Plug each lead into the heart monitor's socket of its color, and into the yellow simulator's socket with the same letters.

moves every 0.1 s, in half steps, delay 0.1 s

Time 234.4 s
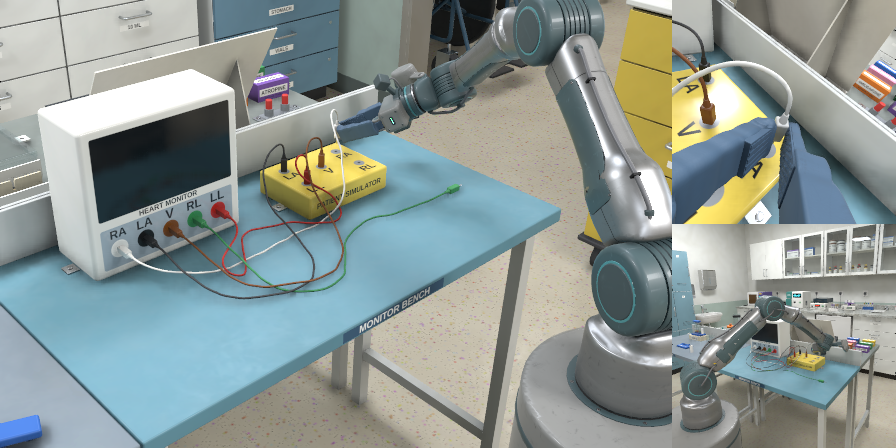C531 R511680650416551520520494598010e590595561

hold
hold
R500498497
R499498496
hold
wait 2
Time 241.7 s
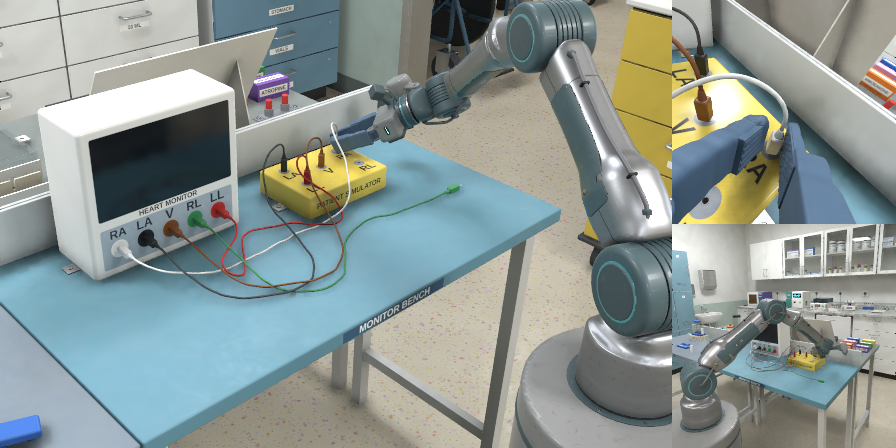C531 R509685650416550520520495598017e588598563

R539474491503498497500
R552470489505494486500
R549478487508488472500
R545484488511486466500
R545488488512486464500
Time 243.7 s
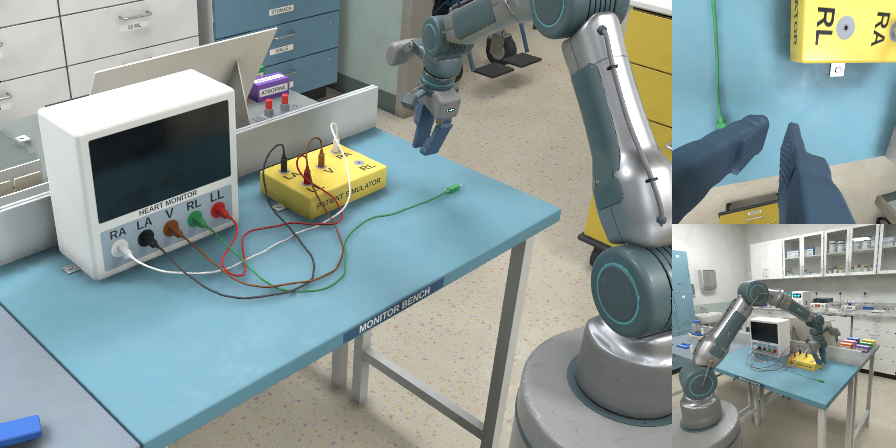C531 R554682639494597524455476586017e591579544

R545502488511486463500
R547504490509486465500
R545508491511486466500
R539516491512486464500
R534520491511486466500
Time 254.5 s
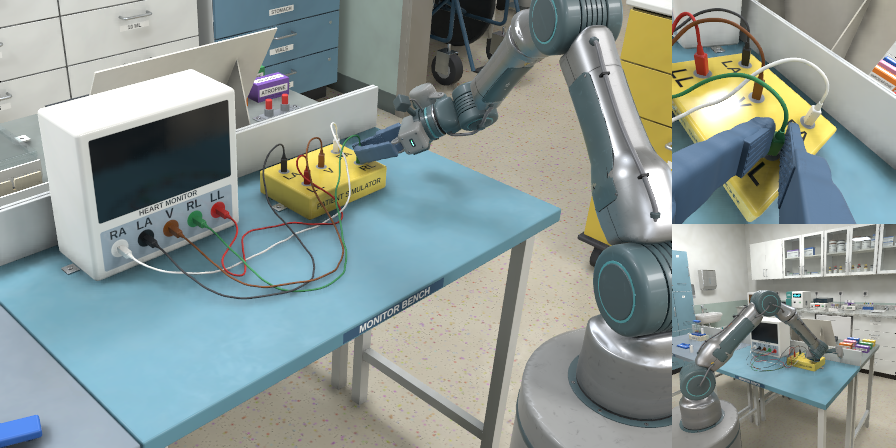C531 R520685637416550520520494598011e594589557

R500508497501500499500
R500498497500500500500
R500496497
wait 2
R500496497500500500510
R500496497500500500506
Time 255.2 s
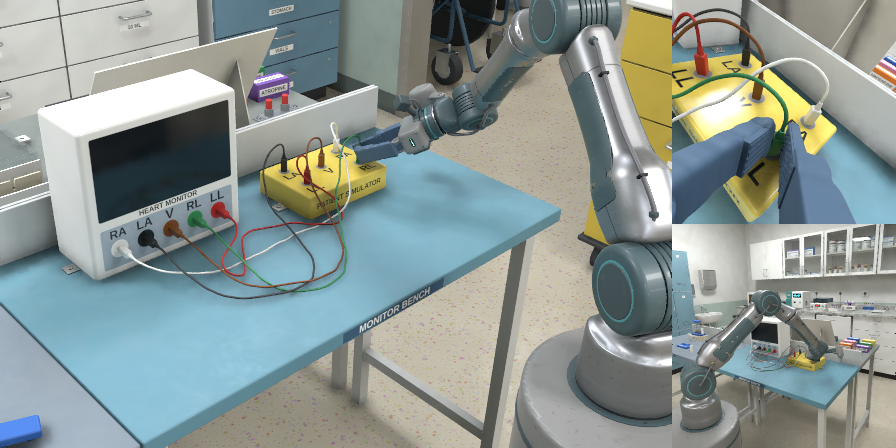C531 R520685637416550520520495598011e594589557

hold
R500496497
hold
hold
hold
hold
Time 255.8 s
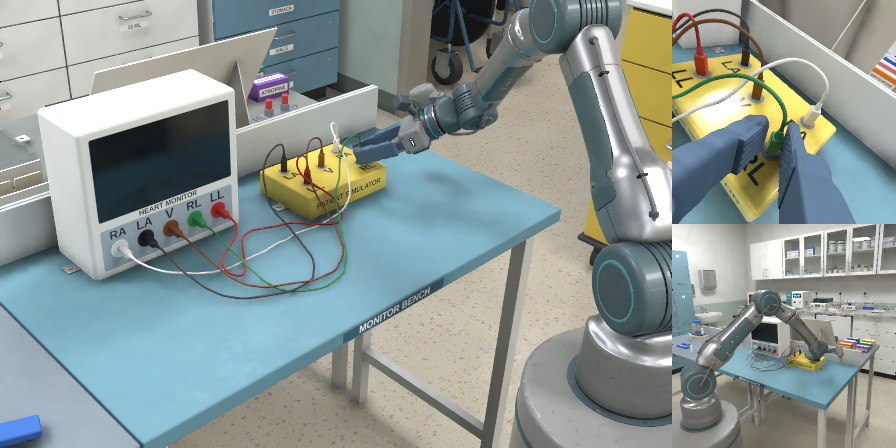C531 R520685637416550520520495598017e594589556

R517486494
R535476492
R558460487
R568452482
R572440478
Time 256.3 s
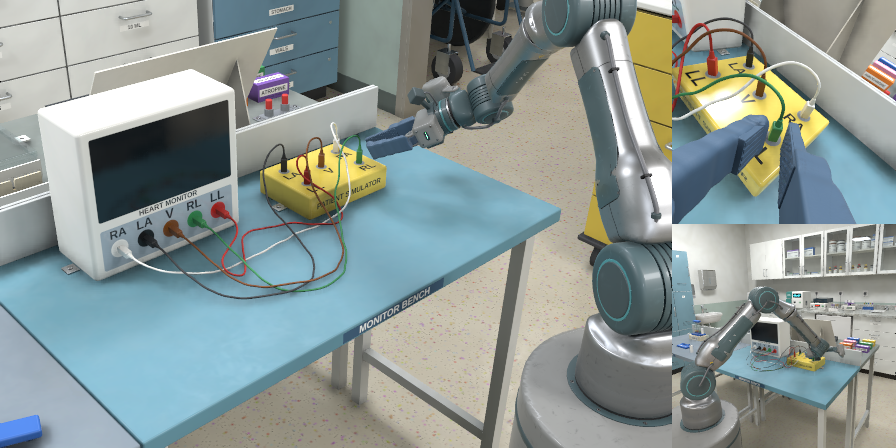C531 R528680636416550520520495598017e598585554

R568434474
R558430472
R549432472
R539440477
R531450480
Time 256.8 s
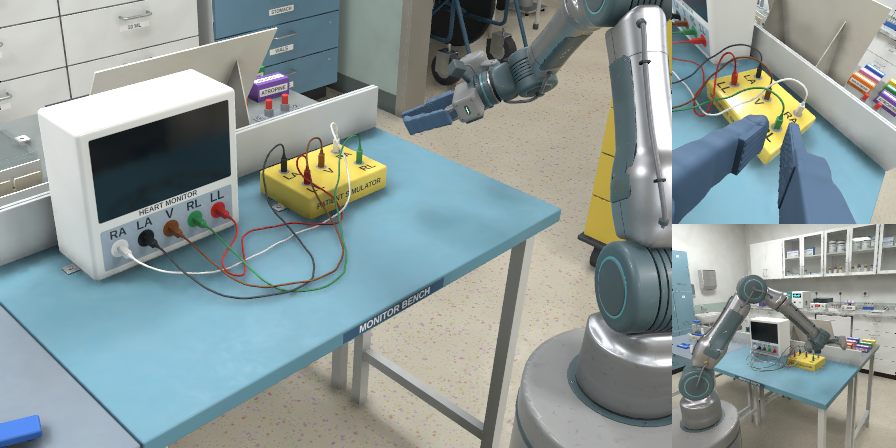C531 R544663629416550520520495598017e607574542

R524462484
R515474487
R507484493
hold
hold
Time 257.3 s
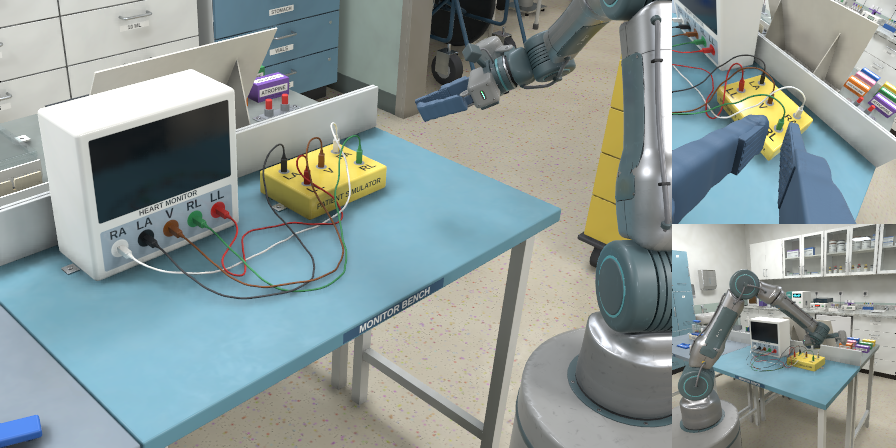C531 R549656627416550520520495598017e610570536

hold
R500498497
hold
hold
hold
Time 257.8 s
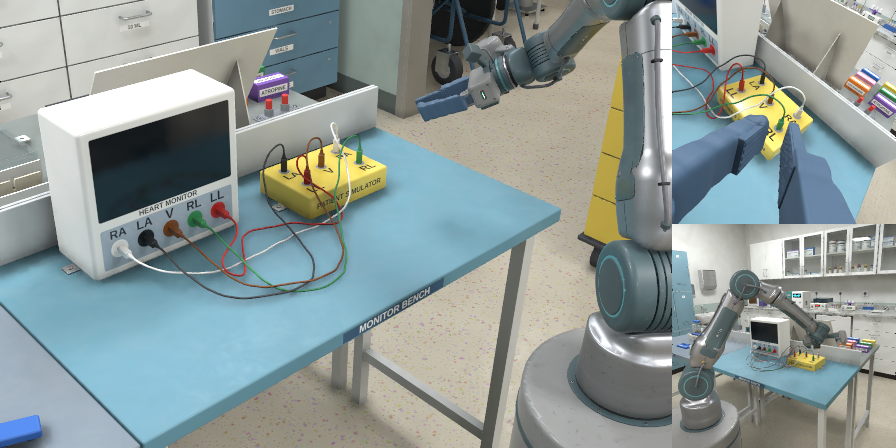C531 R549656627416550520520495598017e610570536

hold
hold
hold
hold
hold
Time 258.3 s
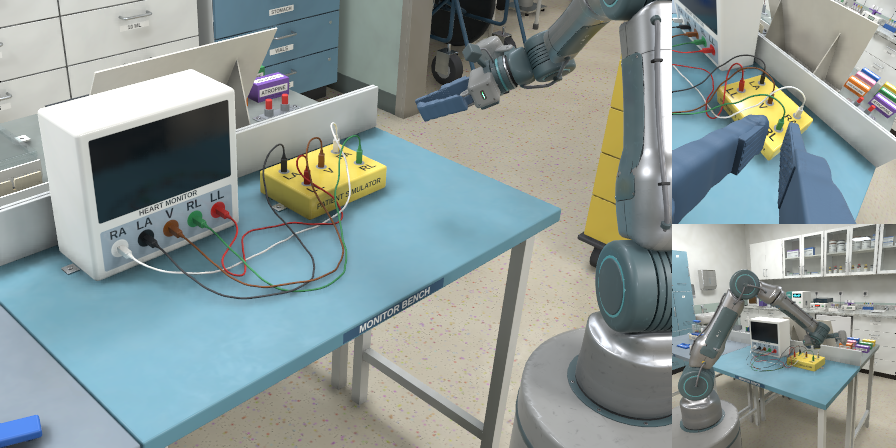C531 R549656627416550520520495598017e610570536

done
